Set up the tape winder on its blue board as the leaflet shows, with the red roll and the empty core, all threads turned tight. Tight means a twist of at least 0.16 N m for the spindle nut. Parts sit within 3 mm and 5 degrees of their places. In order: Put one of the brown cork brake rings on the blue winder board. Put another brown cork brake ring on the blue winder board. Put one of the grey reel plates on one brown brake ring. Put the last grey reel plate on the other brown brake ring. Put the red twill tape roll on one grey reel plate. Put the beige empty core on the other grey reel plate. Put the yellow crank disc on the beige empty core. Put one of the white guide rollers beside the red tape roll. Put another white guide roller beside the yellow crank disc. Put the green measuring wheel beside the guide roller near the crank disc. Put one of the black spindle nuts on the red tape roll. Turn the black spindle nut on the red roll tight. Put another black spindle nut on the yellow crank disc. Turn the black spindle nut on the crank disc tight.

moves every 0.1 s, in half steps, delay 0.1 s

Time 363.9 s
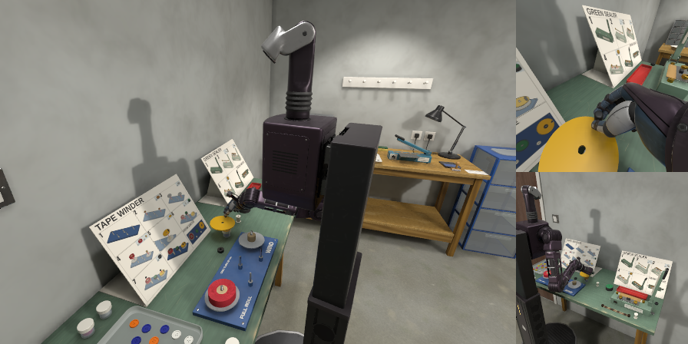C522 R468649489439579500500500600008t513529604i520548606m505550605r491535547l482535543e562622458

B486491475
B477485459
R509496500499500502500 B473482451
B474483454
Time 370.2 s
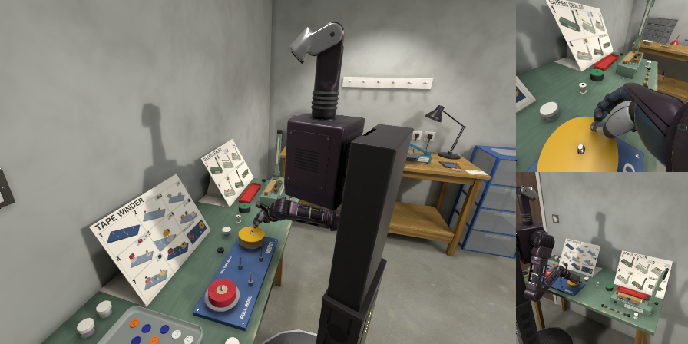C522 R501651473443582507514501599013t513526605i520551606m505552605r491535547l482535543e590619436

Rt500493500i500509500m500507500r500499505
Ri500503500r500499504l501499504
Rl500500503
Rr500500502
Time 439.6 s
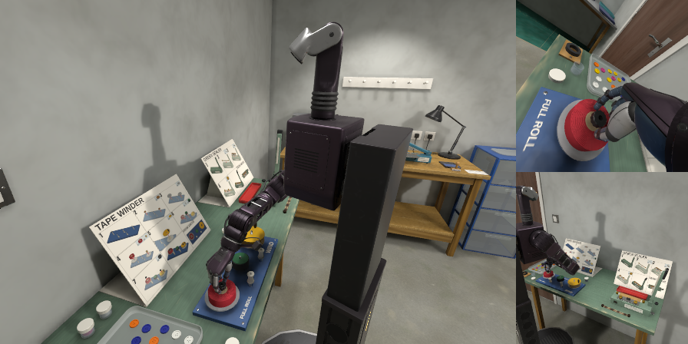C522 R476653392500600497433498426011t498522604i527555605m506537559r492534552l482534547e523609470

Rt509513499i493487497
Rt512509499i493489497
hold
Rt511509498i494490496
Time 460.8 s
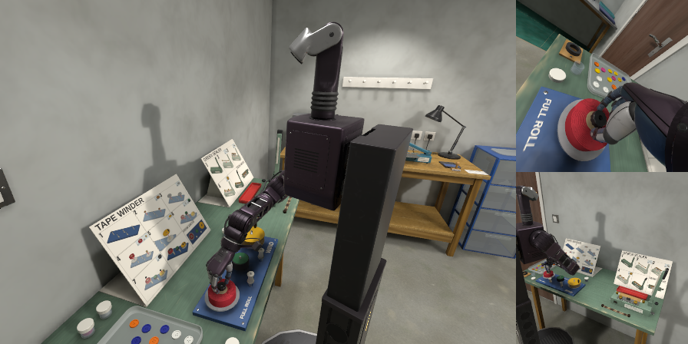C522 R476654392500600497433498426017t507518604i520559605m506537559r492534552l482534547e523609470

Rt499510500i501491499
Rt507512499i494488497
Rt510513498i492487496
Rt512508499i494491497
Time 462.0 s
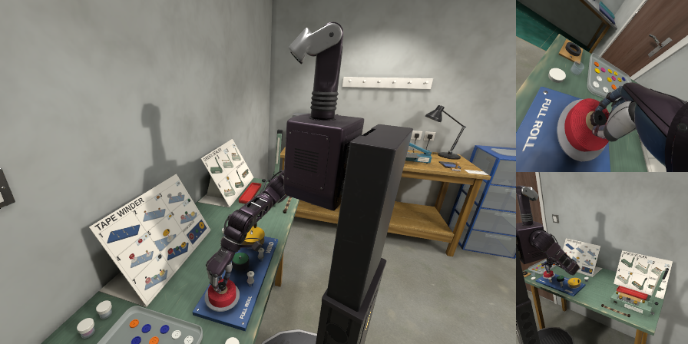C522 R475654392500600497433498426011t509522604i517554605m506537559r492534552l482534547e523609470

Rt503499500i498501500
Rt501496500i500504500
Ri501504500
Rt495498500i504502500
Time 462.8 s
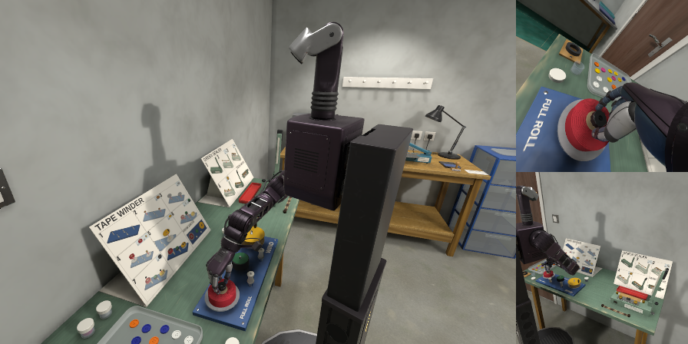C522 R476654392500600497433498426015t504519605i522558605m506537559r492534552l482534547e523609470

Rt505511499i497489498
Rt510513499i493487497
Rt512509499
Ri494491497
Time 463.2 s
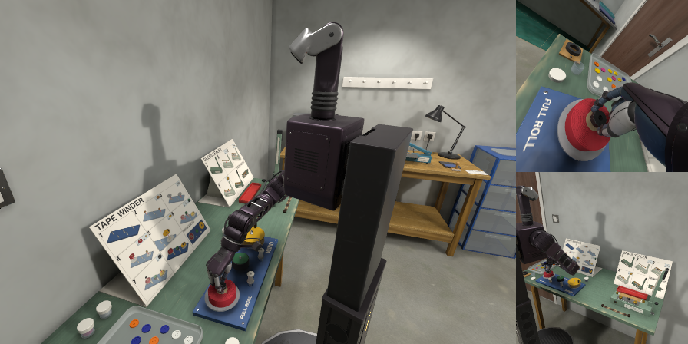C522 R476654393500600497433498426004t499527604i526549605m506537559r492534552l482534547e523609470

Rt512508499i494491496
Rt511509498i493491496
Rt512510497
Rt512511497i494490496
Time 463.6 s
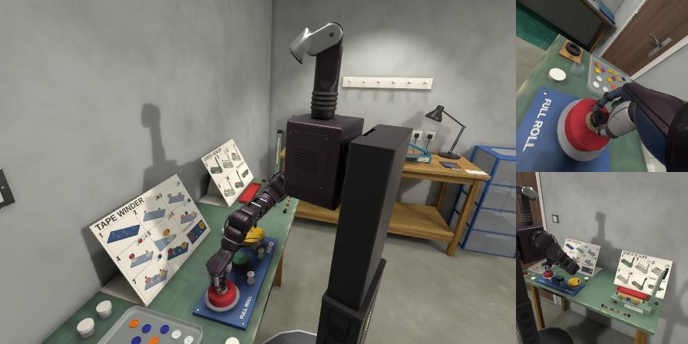C522 R476654392500600497433498426007t503525605i523551605m506537559r492534552l482534547e523609470

Rt511513496i494489495
Rt510513496
Rt509514496i497487496
Rt503500500i498500500
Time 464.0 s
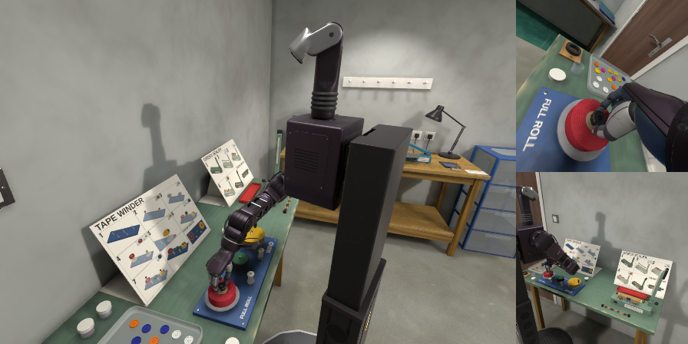C522 R476654392500600497433498426012t511522605i514555605m506537559r492534552l482534547e523609470

Rt502497500i499503500
Rt501496500i500504500
Rt498497499i503503499
Rt492500500i508501500
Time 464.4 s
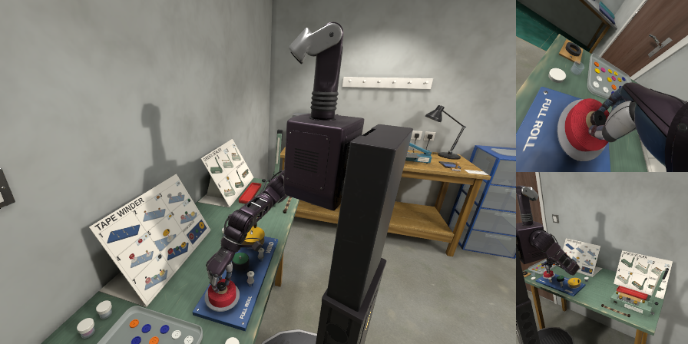C522 R476654392500600497433498426016t513519605i513558605m506537559r492534552l482534547e523609470

Rt486504500i512497500
Rt486507500i512494500
Rt492508500i507492500
Rt502510499i500490498
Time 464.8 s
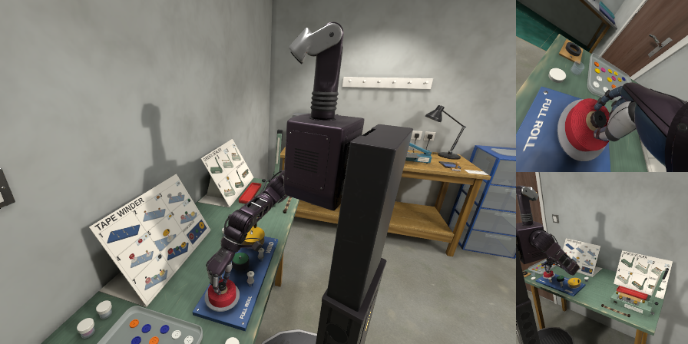C522 R476654392500600497433498426013t500521605i525557605m506537559r492534552l482534547e523609470

Rt509513499i494487497
Rt510513498i492487496
Rt511508499i493491497
Rt512508499
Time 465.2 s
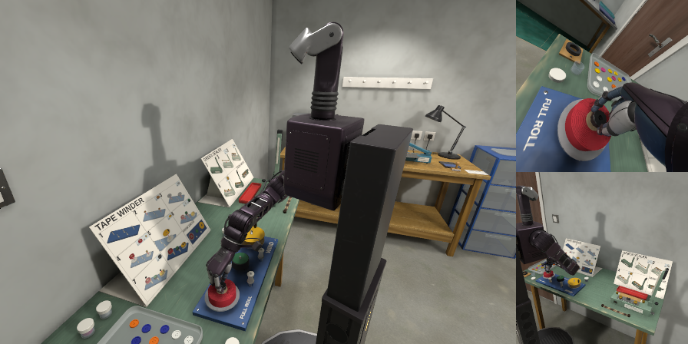C522 R476654393500600497433498426004t500527605i525549605m506537559r492534552l482534547e523609470

Rt512509498i494491496
Rt512510497
Rt511512496i494490495
Rt511513496i494489495
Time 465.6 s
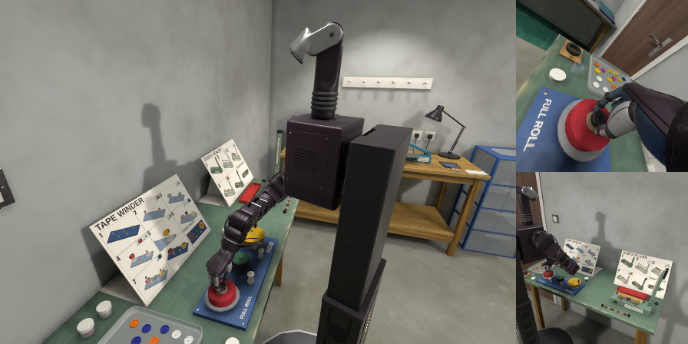C522 R476654392500600497433498426009t504523605i522552605m506537559r492534552l482534547e523609470

Rt510514496
Rt509514496i497488496
hold
Rt502499499i498502500
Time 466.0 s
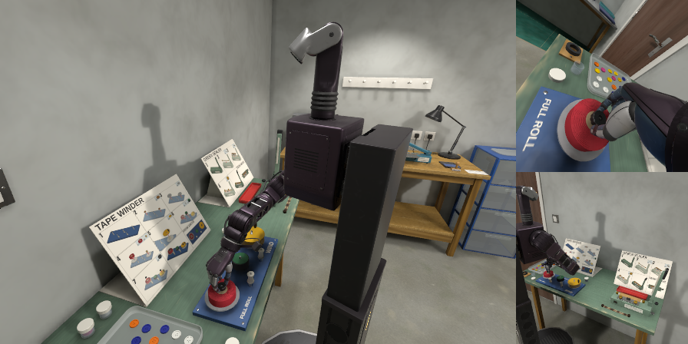C522 R475654392500600497433498426012t511522605i515555605m506537559r492534552l482534547e523609470

Rt501496499i499505500
Rt499496500i500504500
Rt494498500i505502500
Rt488502500i511498500
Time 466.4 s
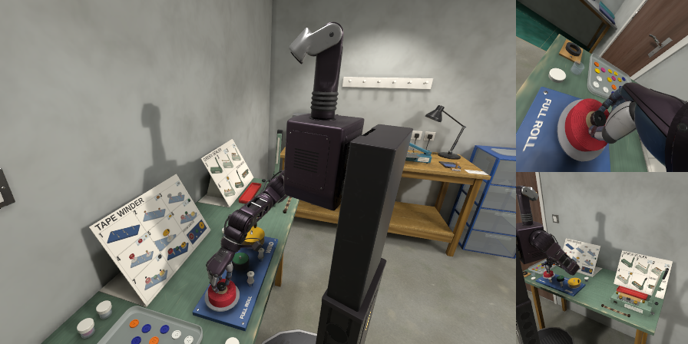C522 R476654392500600497433498426017t513518604i513559605m506537559r492534552l482534547e523609470

Rt486506500i514494500
Rt490508500i510493500
Rt498509500i502492499
Rt506512499i495489497
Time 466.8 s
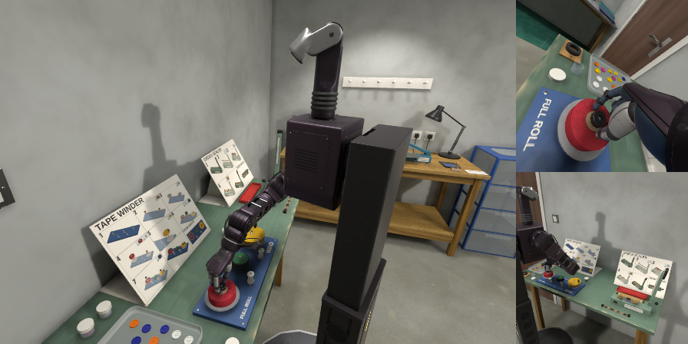C522 R476654392500600497433498426011t499522604i527555605m506537559r492534552l482534547e523609470

Rt510513498i492487496
Rt512509499i494490497
hold
Ri494490496
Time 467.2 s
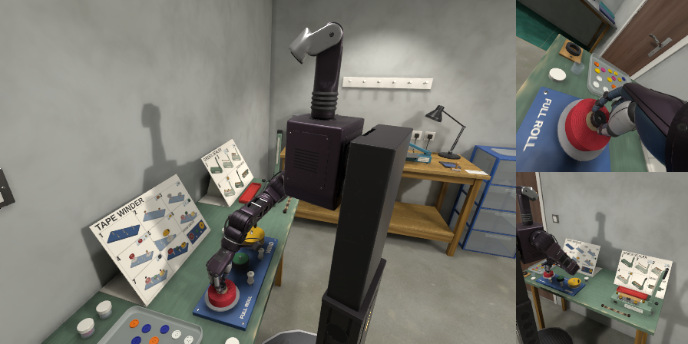C522 R476654393500600497433498426005t500527604i524551605m506537559r492534552l482534547e523609470

Rt511509498
Rt512510497i494490496
R500502500t512511496i494490495
Rt512512496i494489495
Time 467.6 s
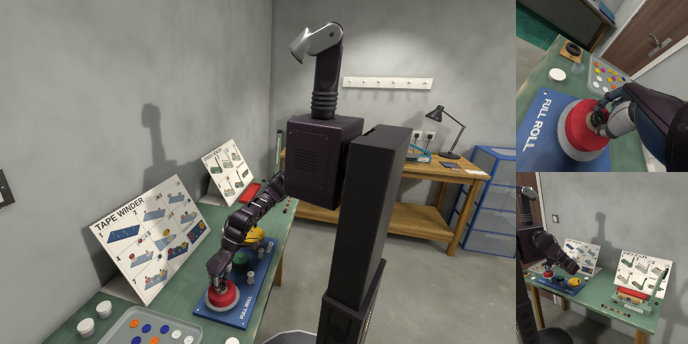C522 R476654392500600497433498426008t503524605i521552605m506537559r492534552l482534547e523609470

Rt511513496
Rt509514496i497487496
Rt503500500i497501500
Rt502497500i499504500
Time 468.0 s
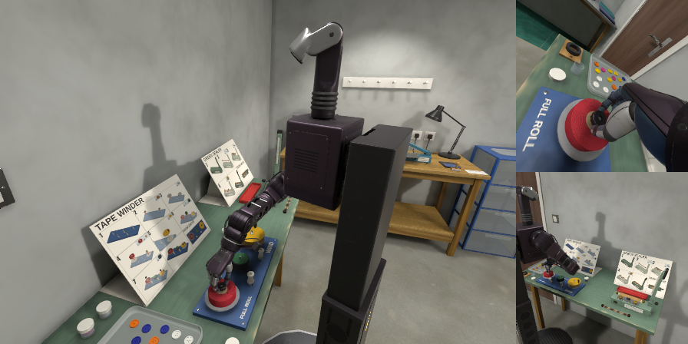C522 R476654392500600497433498426012t511521605i514555605m506537559r492534552l482534547e523609470

Rt500496500i500504500
Rt497498500i504502500
Rt491500500i509499500
Rt487505500i513496500
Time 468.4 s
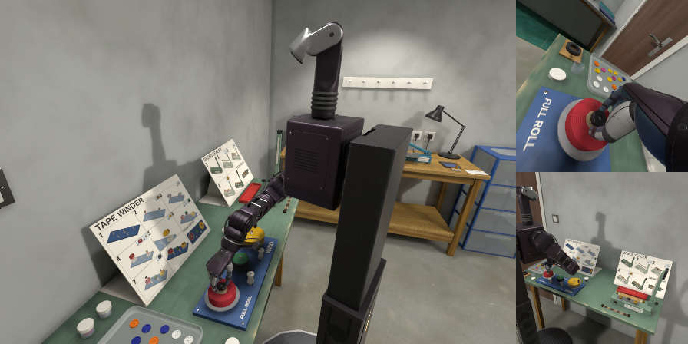C522 R476654393500600497433498426018t512518605i513559605m506537559r492534552l482534547e523609470

Rt487507500i512494500
Rt494508499i505492499
Rt503511499i498490498
Rt510513498i493487496
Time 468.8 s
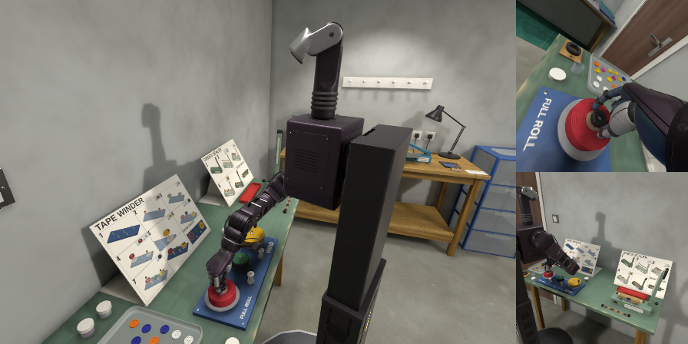C522 R476654393500600497433498426009t497524605i527554605m506537559r492534552l482534547e523609470

Rt512509499i494490497
hold
Rt511508499i494491497
Rt511509498
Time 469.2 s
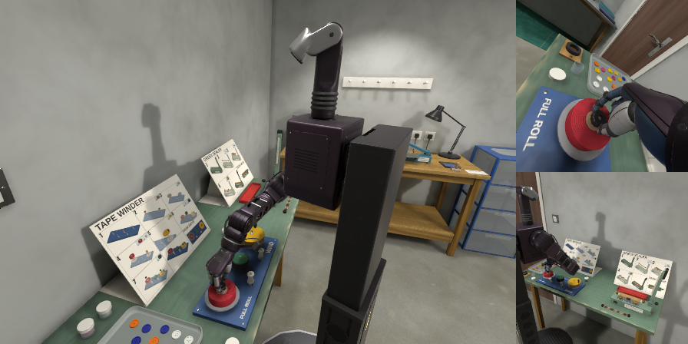C522 R476654393500600497433498426004t501527604i525551605m506537559r492534552l482534547e523609470

Rt512509498i494490496
Rt512510497i494490496
Rt512511496i494489495
Rt511513496i494488496
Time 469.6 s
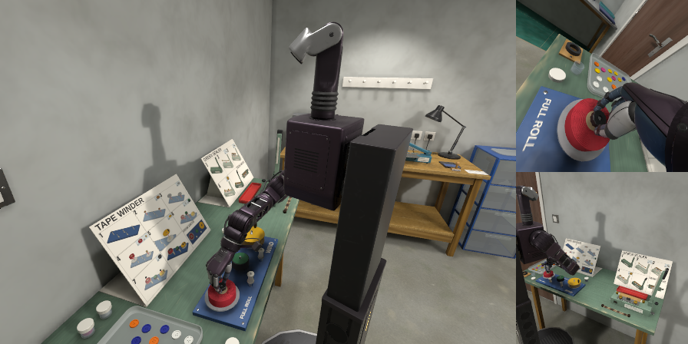C522 R475654392500600497433498426009t505524605i521553605m506537559r492534552l482534547e523609470

Rt510514496
Rt504500500i497500500
Rt502498500i499502500
Rt501496499i500504499
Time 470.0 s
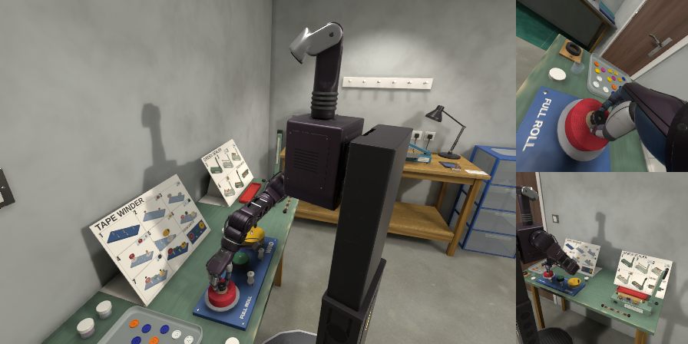C522 R476654393500600497433498426012t512521605i513556606m506537559r492534552l482534547e523609470

Rt499497499i502503499
Rt493499500i507501500
Rt488503500i512498500
Rt486506500i513494500
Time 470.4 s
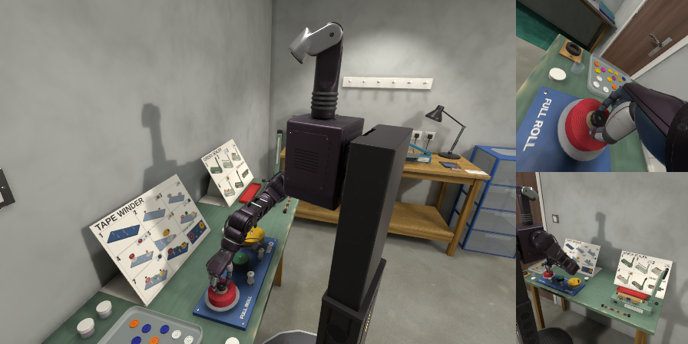C522 R476654393500600497433498426018t511518604i515559605m506537559r492534552l482534547e523609470

Rt491508500i508493500
Rt500510500i501491499
Rt507512499i494488497
Rt510513498i492487496
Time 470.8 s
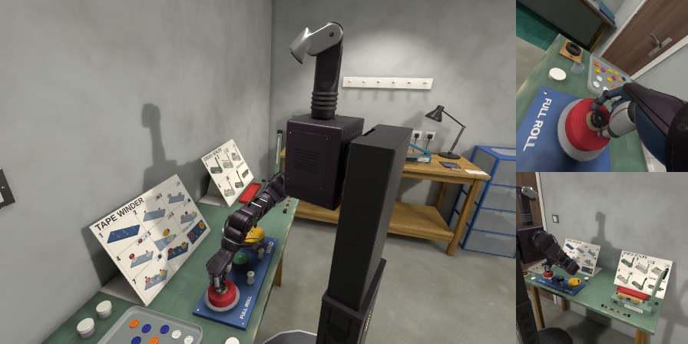C522 R476654393500600497433498426006t498525604i527552605m506537559r492534552l482534547e523609470

Rt512508499i494490497
Ri495491497
Ri495491496
Rt511509498i493490496
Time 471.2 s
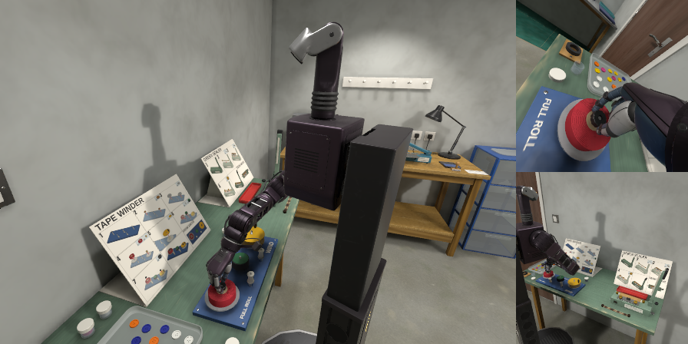C522 R476654393500600497433498426005t501526604i524551605m506537559r492534552l482534547e523609470

Rt512510497
Rt512511496i494489495
Rt511513496i495489496
Rt510514496
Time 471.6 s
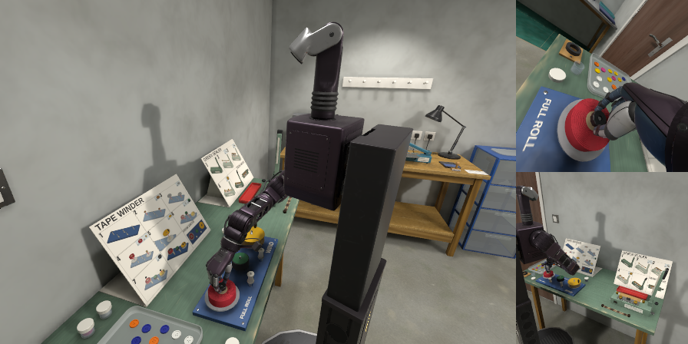C522 R475654392500600497433498426010t506523605i519554606m506537559r492534552l482534547e523609470

hold
Rt502499499i497501499
Rt501496499i498504499
Ri499504500
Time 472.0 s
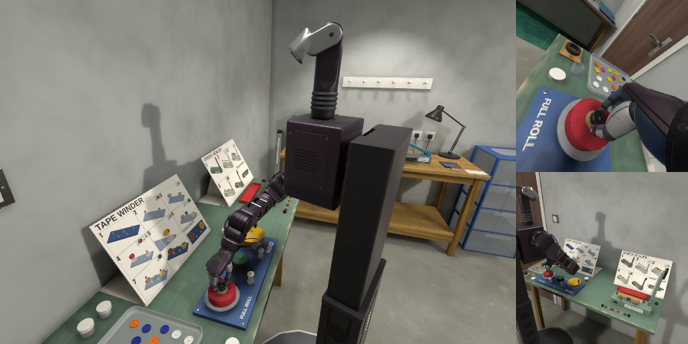C522 R475654393500600497433498426012t512521605i514556605m506537559r492534552l482534547e523609470

Rt496498500i504502500
Rt490501500i510499500
Rt486505500i513495500
Rt488507500i512494500
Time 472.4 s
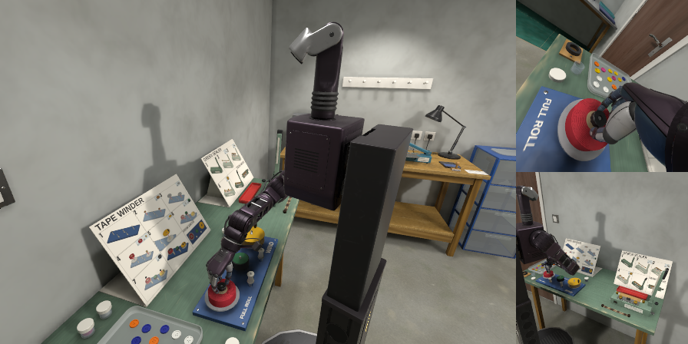C522 R476654393500600497433498426017t508518604i517559605m506537559r492534552l482534547e523609470

Rt496508500i504492499
Rt505511500i497489498
Rt510513499i492487497
Rt512509499
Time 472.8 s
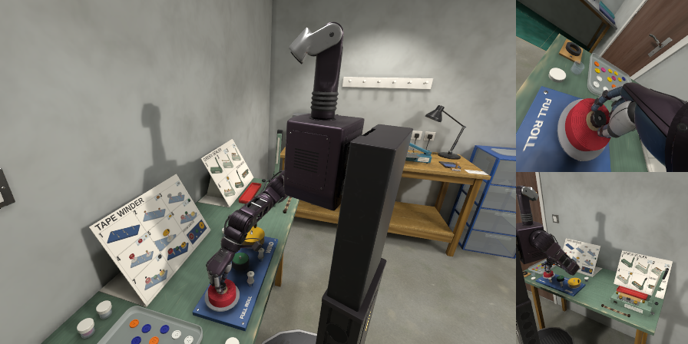C522 R476654393500600497433498426005t499526604i526550604m506537559r492534552l482534547e523609470

hold
Ri494490496
Rt511509498
Rt512510497i494490495
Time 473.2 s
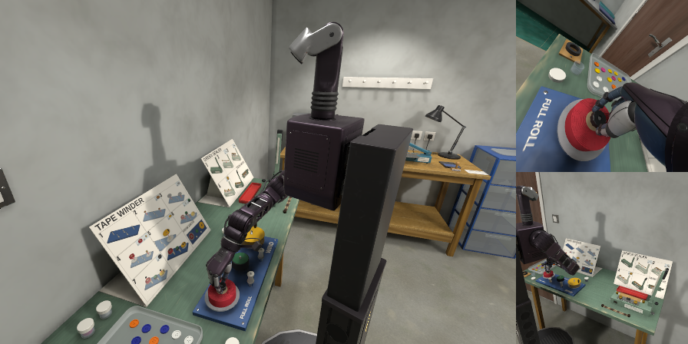C522 R476654392500600497433498426006t502525605i524551606m506537559r492534552l482534547e523609470

Rt512511496i494489495
Rt512512496i494489495
Rt511513496
Ri497487496
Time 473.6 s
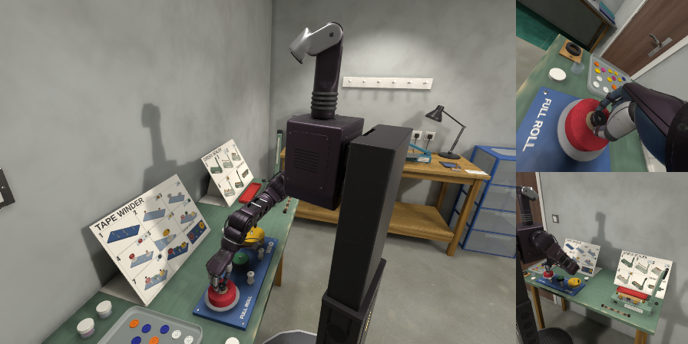C522 R476654392500600497433498426011t507522604i517555605m506537559r492534552l482534547e523609470

Rt504500500i497500500
Rt503497500i498503500
Rt503496500i500504500
Rt499497500i503503500
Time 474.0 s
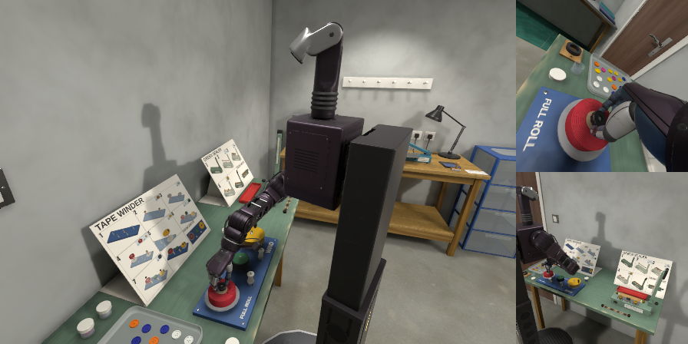C522 R476654392500600497433498426014t511520604i512557605m506537559r492534552l482534547e523609470

Rt492500500i508501500
Rt487504500i512497500
Rt486507500i512494500
Rt492508499i507492499
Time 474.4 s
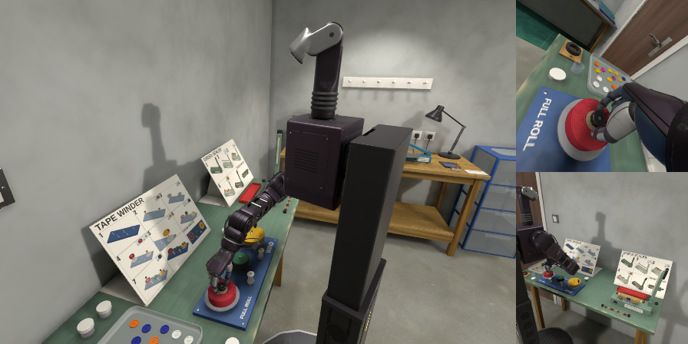C522 R476654393500600497433498426017t505519605i520559605m506537559r492534552l482534547e523609470

Rt502510499i500490498
Rt509513499i494487497
Rt511512498i493487496
Rt512508500i494490497
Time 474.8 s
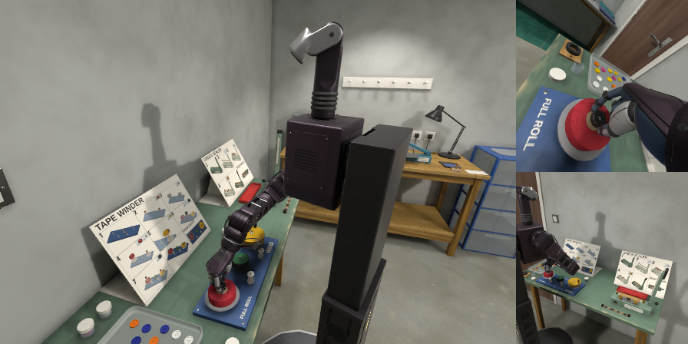C522 R476654393500600497433498426004t499527604i526550605m506537559r492534552l482534547e523609470

Rt512508499i494491496
Rt512508499i493491496
Rt513509498i493491496
Rt514509497i493490496
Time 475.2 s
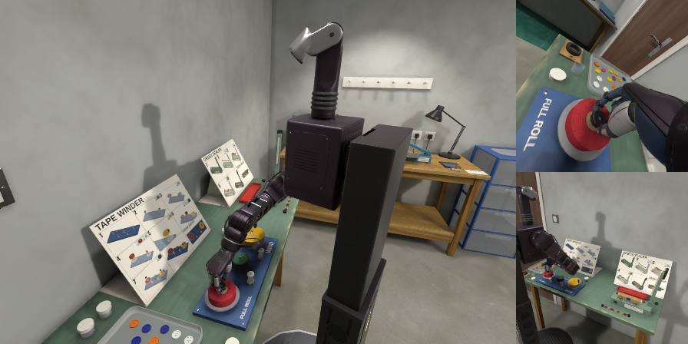C522 R476654392500600497433498426006t501526604i523551605m506537559r492534552l482534547e523609470

Rt514511497i494490496
Rt513512496i495489495
Rt513513497i496488496
hold
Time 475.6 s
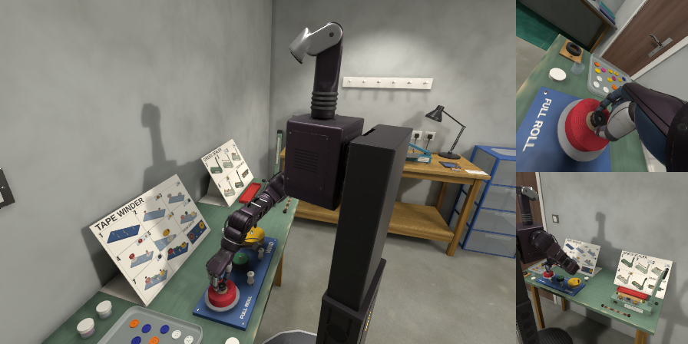C522 R476654392500600497433498425010t505523604i517554605m506537559r492534552l482534547e523609470

R500500500t508497500i497502500
Rt507495500i498505499
Rt505495500i500504499
Rt497498500i505502500
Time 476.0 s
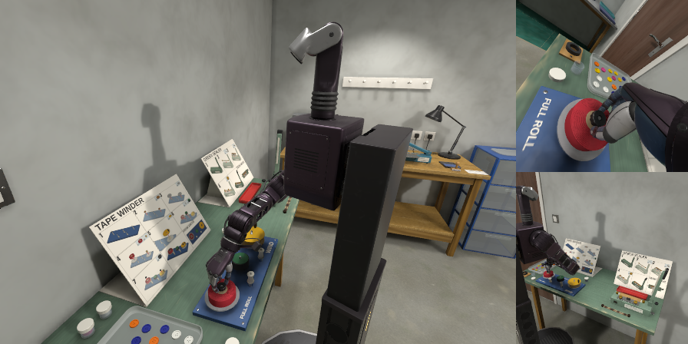C522 R475654393500600497433498426016t511519604i513558605m506537559r492534552l482534547e523609470

Rt490502500i511498500
Rt486506500i513494500
Rt490508500i510493500
Rt497509500i502492499
